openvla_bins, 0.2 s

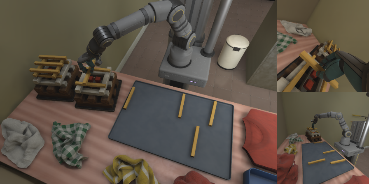R -232 -97 808, 4 60 80, -99 -11 13, 11, tips 12 27 104, 19 50 105, 3 51 105. Base. Camera 790, -3 -60 -80

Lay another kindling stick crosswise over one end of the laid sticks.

108 124 143 130 125 124 0 128 128 128 128 128 128 128 128 128 128 128 128
